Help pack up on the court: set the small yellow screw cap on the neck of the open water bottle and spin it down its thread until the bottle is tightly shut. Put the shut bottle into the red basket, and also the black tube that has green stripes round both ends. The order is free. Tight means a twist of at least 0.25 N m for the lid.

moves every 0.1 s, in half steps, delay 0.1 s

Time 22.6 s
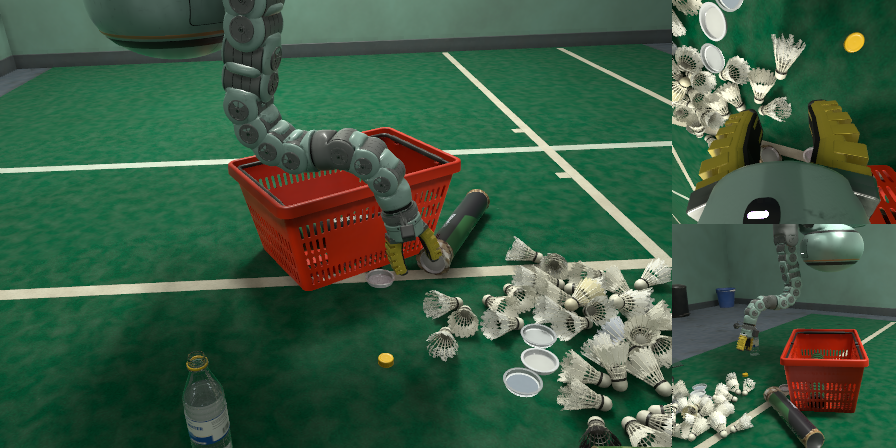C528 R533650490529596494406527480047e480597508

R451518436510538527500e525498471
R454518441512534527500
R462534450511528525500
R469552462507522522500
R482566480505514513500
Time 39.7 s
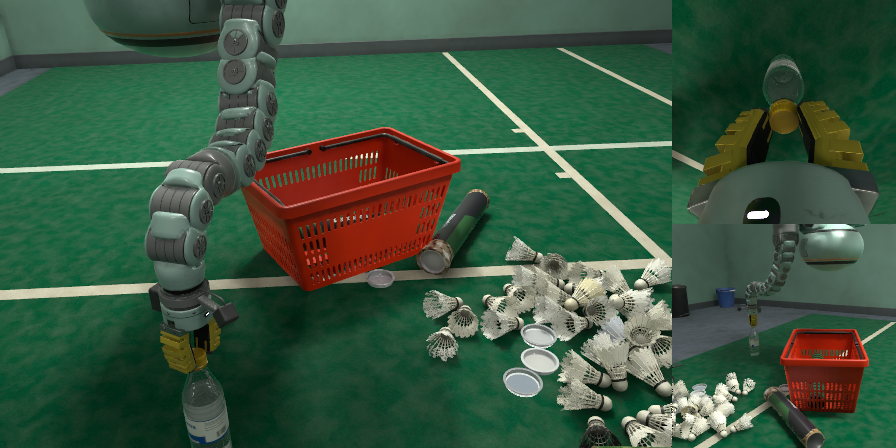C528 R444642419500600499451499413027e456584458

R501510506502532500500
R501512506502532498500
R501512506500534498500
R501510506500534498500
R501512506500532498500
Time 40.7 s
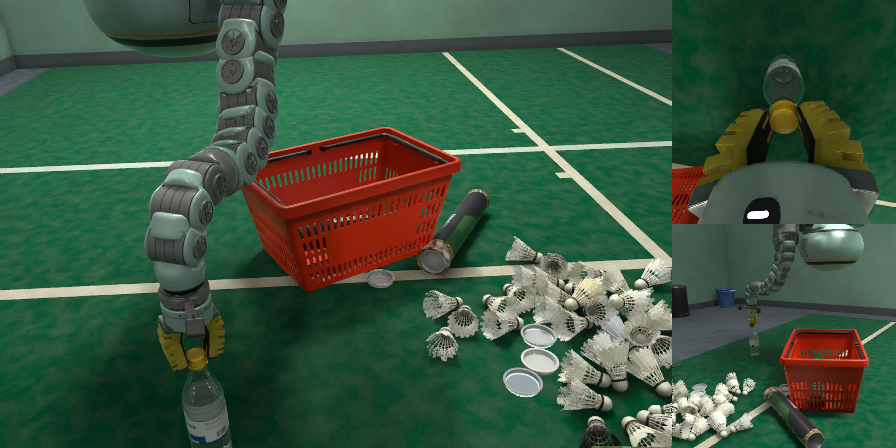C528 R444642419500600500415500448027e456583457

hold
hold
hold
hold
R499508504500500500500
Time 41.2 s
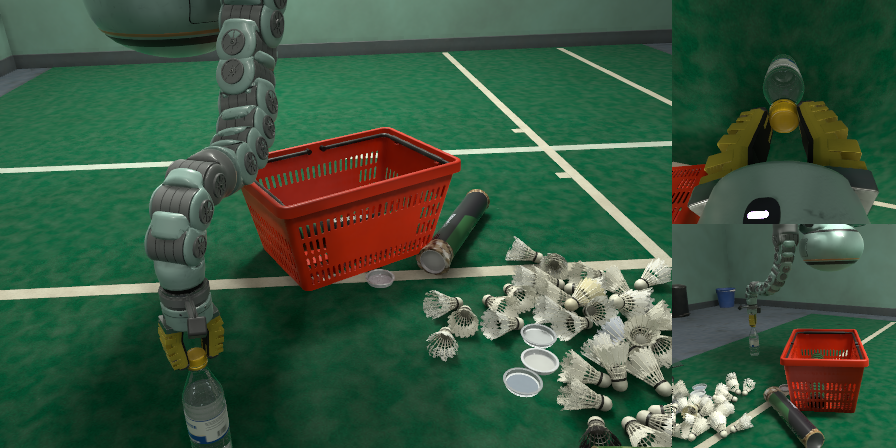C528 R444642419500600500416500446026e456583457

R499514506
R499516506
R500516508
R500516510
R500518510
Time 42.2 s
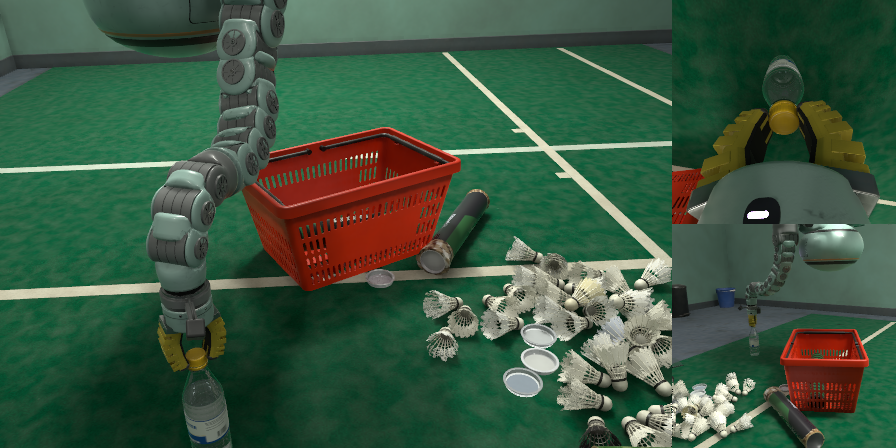C528 R444642419499600499413499451028e457584458

R499518512500532498500
R500518510502526500500
R499518512502518500500
R498502508500494500500
hold
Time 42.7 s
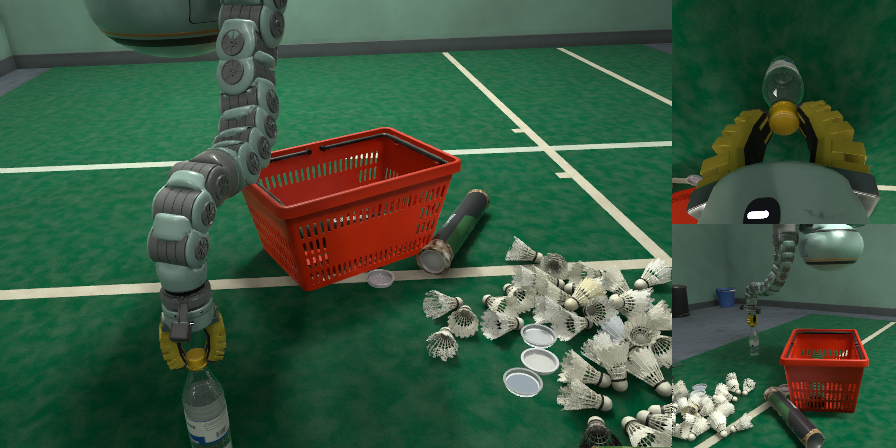C528 R444643419499600499405499470028e457584458

hold
hold
hold
R497498505
R497488505
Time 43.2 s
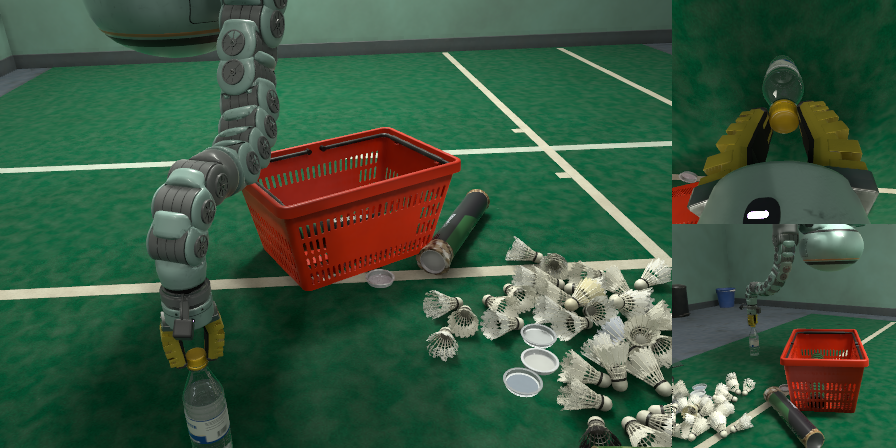C528 R444642419499600499406499465026e457583458

R498478502
R501466496
R502466492
R503470495
R500480498
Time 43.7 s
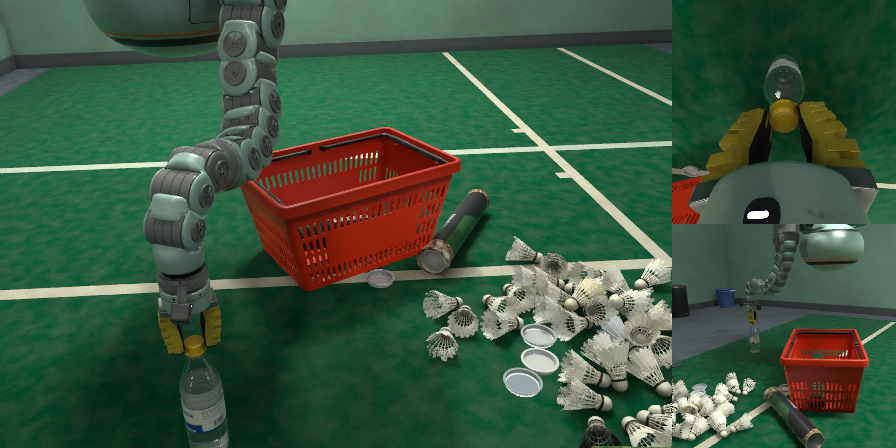C528 R444636420499600499406499465025e458582458

hold
hold
hold
hold
hold
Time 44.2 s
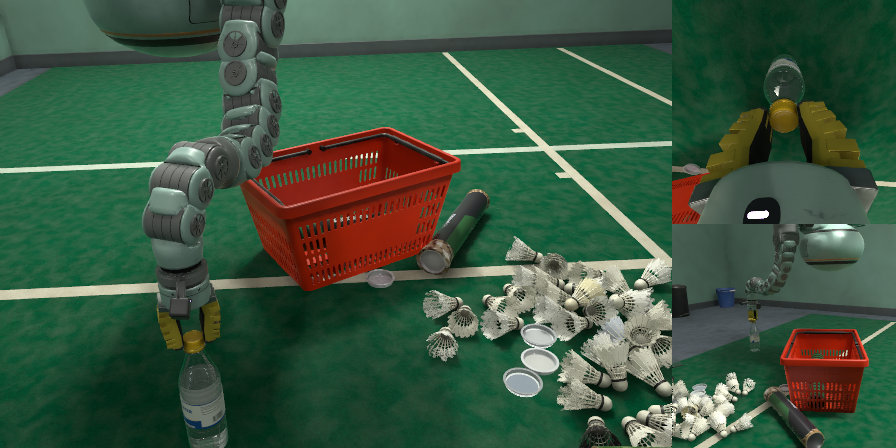C528 R444634420499600499406499465025e458581458

R498498498
R499498496
hold
hold
hold
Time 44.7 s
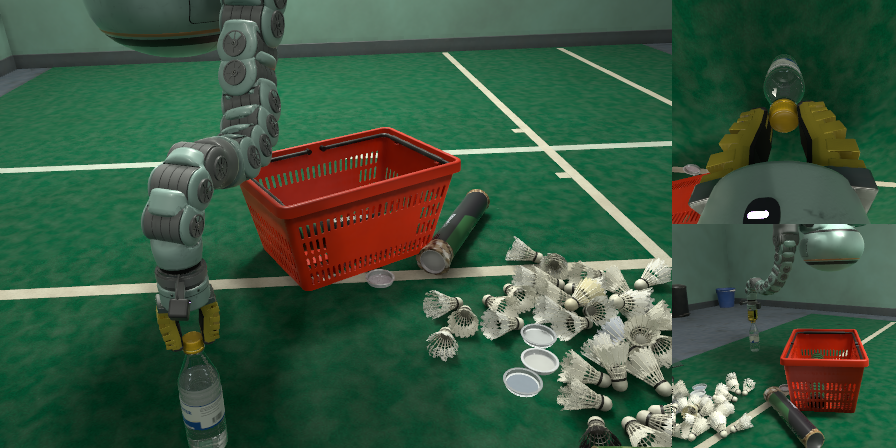C528 R444634419499600499406499465025e458581457

hold
R500492500
R500484500e500486500
R500476498e500474500
R501466496e498466498
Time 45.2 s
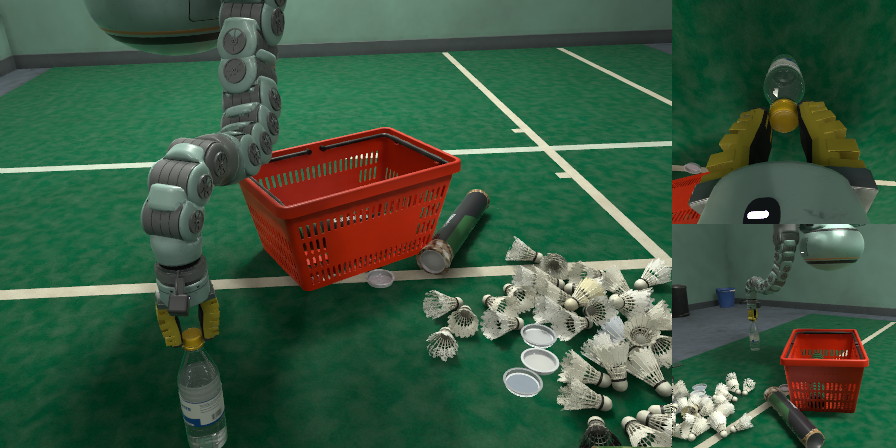C528 R444632420499600499406499465025e458580458

R500458498e500462500
R500450498e500456498
R500446500e500454498
R500448498e500454498
R500456498e500456498
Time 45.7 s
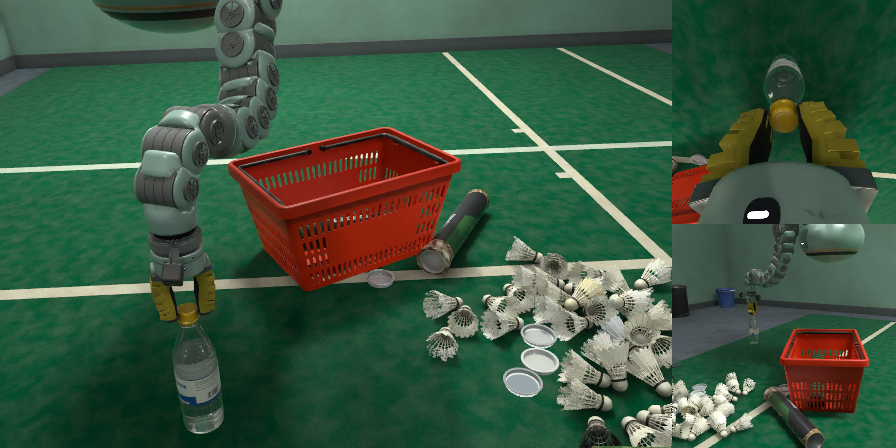C528 R444620420499600499406499465025e458569458

R500458498e500456498
R500452498e500456500
R500454498e498456500
R500456498e500456500
R500454500e500456500
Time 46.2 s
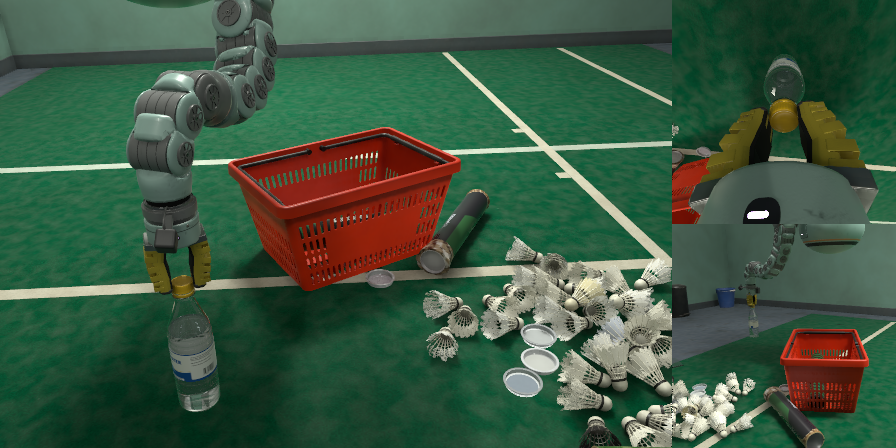C528 R444609419499600499406499465025e458558457

R500452498e500456500
R500456498e500456498
R500456498e500456498
R500454500e500456500
R500452500e500456500
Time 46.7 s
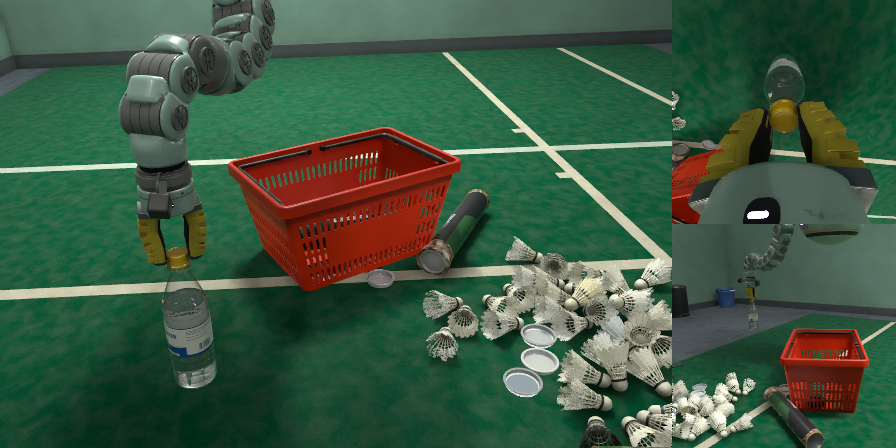C528 R444597419499600499406499465025e458546457

R500454498e500456498
R500456498e498456498
R500454498e498456500
R500452498e500454500
R500454498e500454498
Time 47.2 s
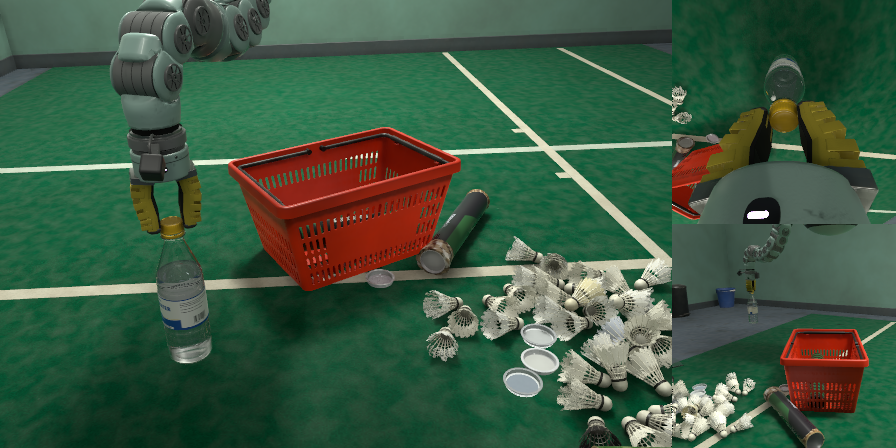C528 R444585419499600499406499465025e458534458

R500452498e500454498
R500452500e500456500
R500456500e500456500
R500464500e498458500
R498470498e498464500
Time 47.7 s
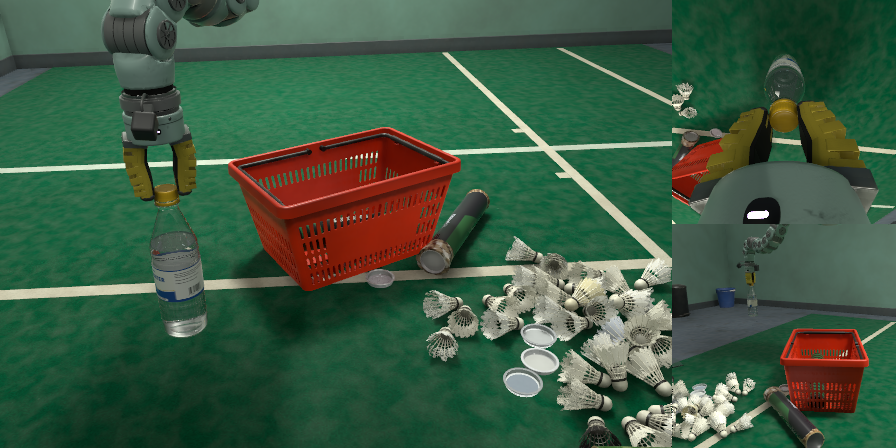C528 R444574420499600499406499465025e458522458

R498480498e500480500
R500488500e500492500
hold
hold
hold
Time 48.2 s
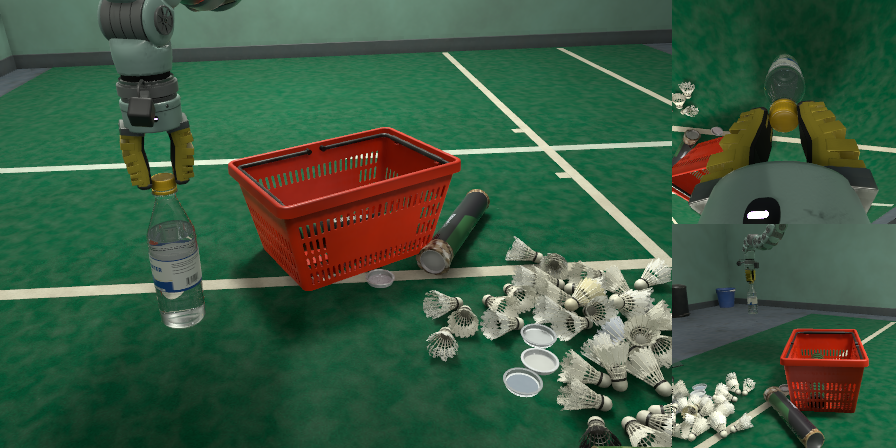C528 R444571420499600499406499465025e458517458

hold
R500496498
hold
R511496498500496500500
R523496497498492500500
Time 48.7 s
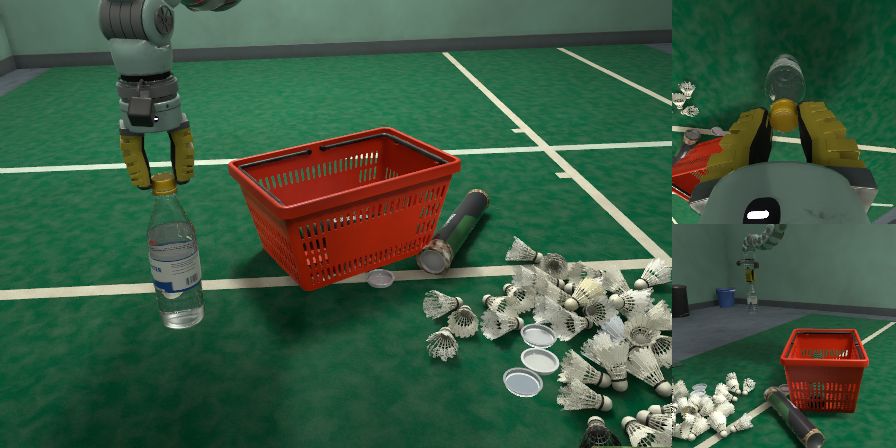C528 R444570419499600499406499465025e458517458

R539496499498486500500
R551498501498480502500
R567498505500474502500
R578498507500470500500
R590496512500464500500
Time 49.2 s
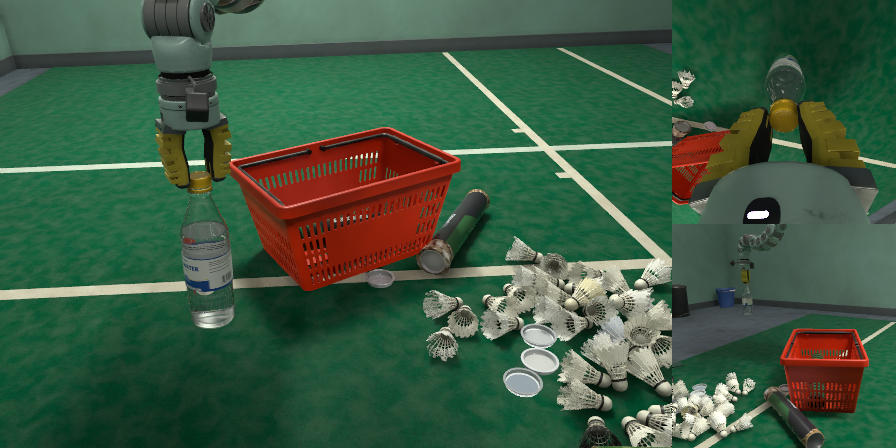C528 R457570420499600498414498449025e466518460

R599496516500460500500
R605498526500458500500
R606498532500456500500
R602498537502456500500
R600498541502456500500
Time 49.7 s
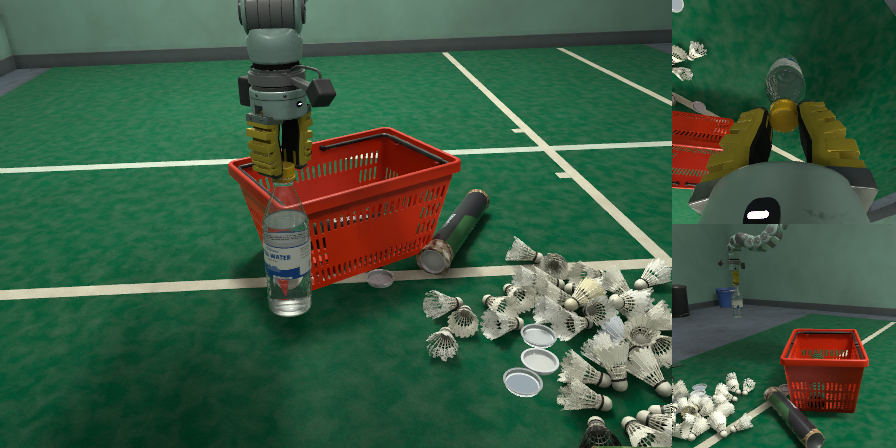C528 R484570427499600497440497420025e482520467

R596498548500456500500
R596498554500456500500
R593500562502456500500
R588498565502456500500
R581496569500456500500e547494558
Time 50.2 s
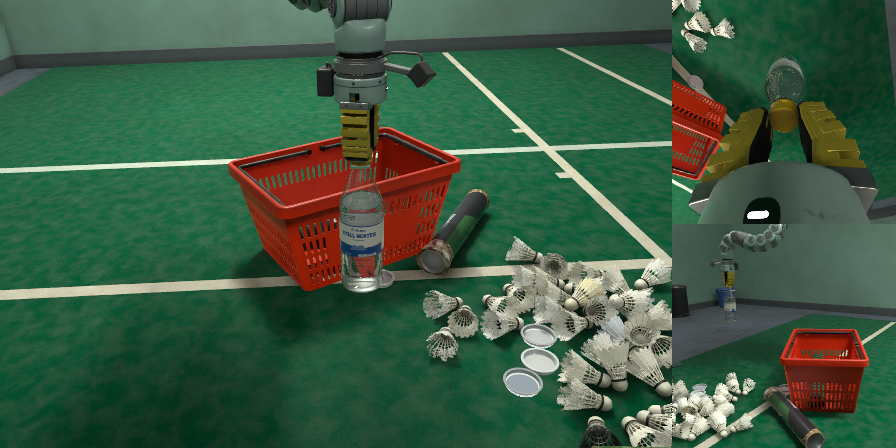C528 R509570442500600498477498403025e496520479

R578496575500454500500e553486567
R572498582500454500500e549480573
R569498585500454500500e537480572
R560498589500454500500e524488569
R553498594502452500500e513492569
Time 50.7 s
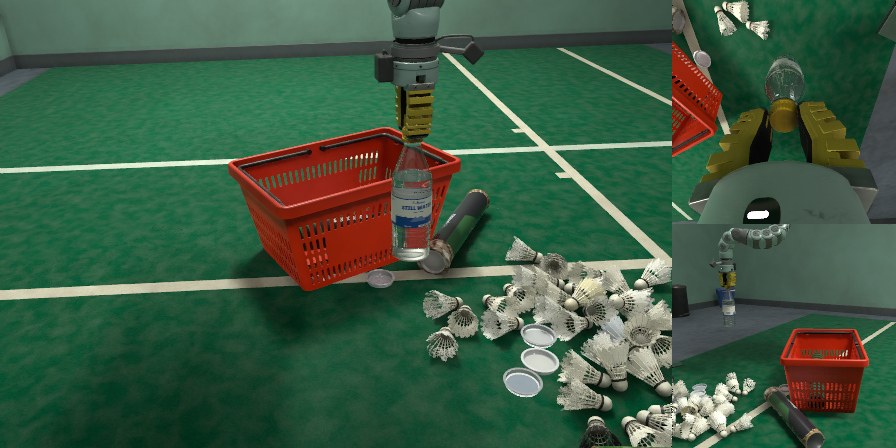C528 R528570463500600498520498402025e508517497

R546498598502452500500
R541496599500452500500
R535496602500452500500
R525498606500452500500
R515500608500450500500
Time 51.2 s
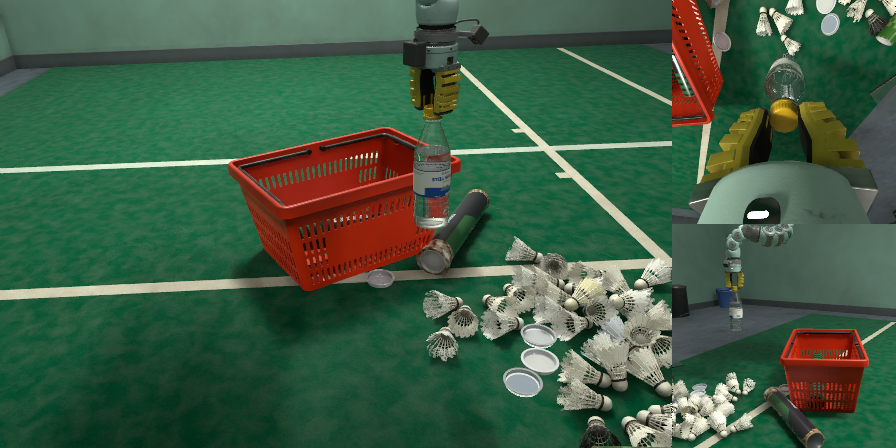C528 R539570490501600499561499421025e509515516

R504498610502450500500
R496498610502452500500
R488500608500452500500
R480498606500450500500
R473498603500450500500
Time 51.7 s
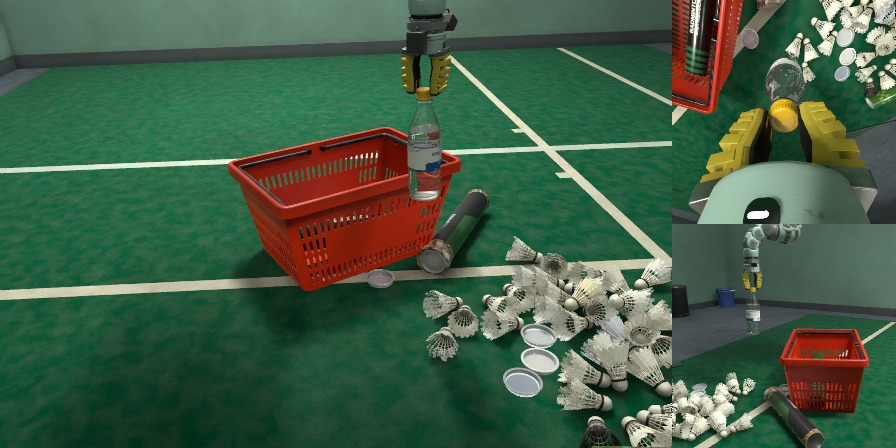C528 R538570520501600499590499457025e502513534

R467498601502452500500e451496546
R459498600502452500500e446504539
R450498597500450500500
R442500594500450500500
R435500588500452502500e439502525
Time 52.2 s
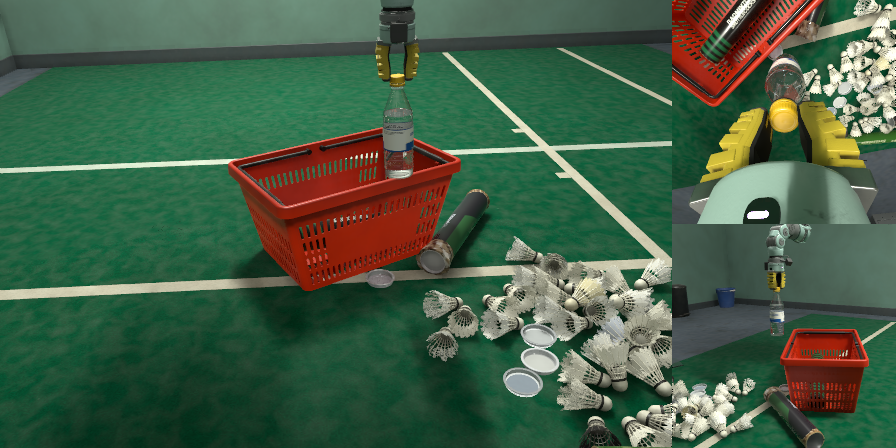C528 R527570546501600500600499502025e488512547

R430498583500452502500
R427498578500452500500
R422498575502452500500e438498513
R415498569502452500500e438508503
R410498564500450500500
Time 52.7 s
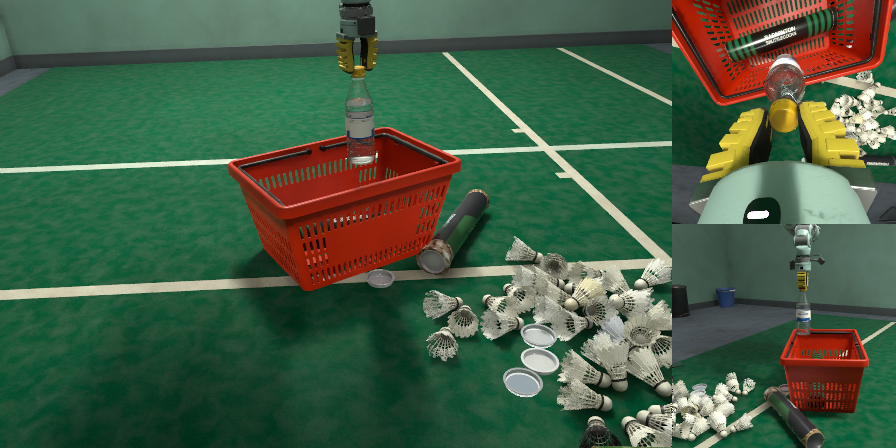C528 R507570568501600500589499546025e471511553

R407500557500450500500e442502501
R406498553500450500500e445502498
R406498547500452500500
R403498542502452500500
R411516533502456500500e461510491
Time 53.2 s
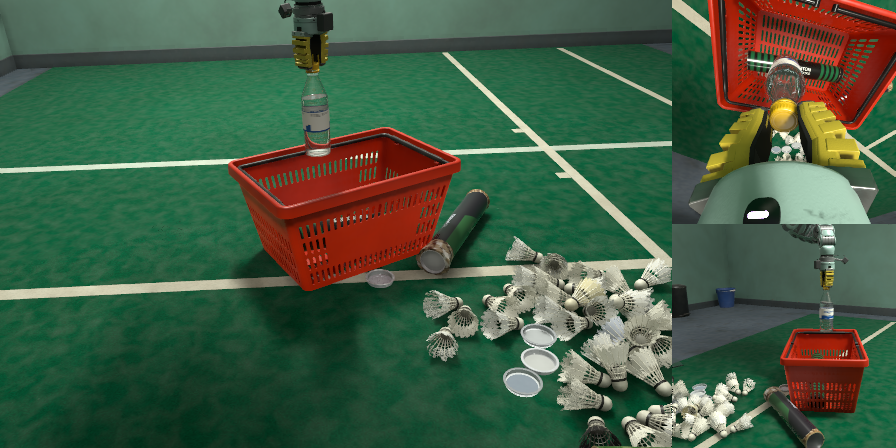C528 R481571582501600500559499581025e455512552

R425540524500462500500
R458558513500476500500
R485568505
R502566498
R504554499
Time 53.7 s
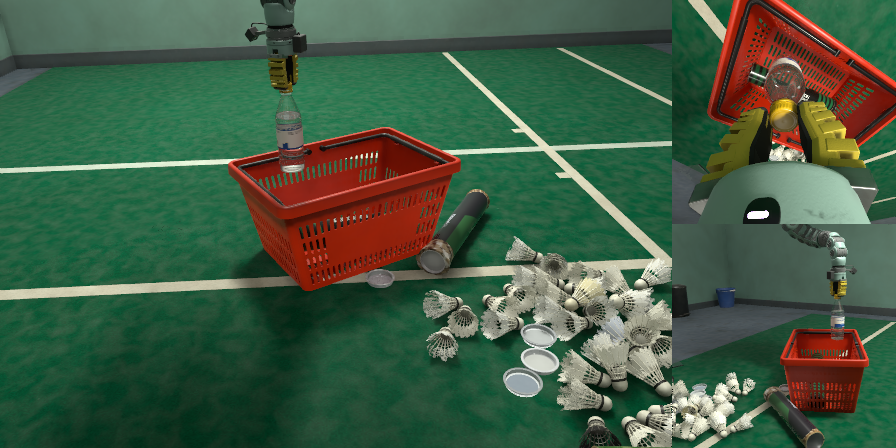C528 R467585586501600500538500592025e451517551

R504540499
R502528500
R504516499
hold
hold
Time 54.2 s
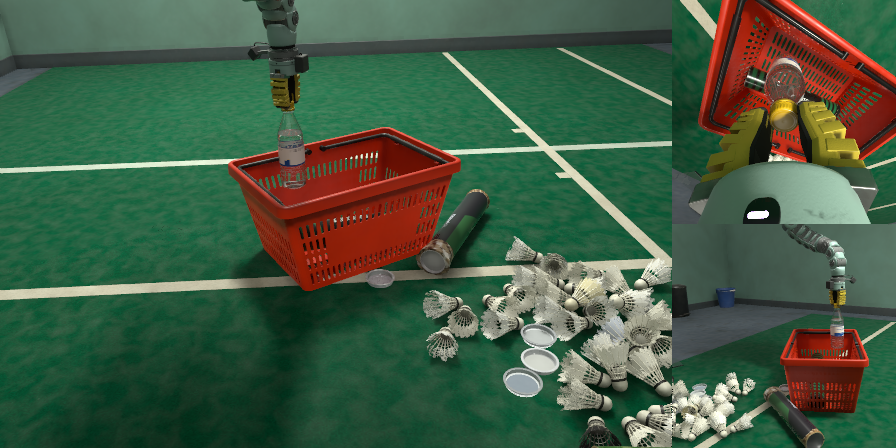C528 R468594586500600501539499592025e456523551

hold
hold
hold
hold
R501498504
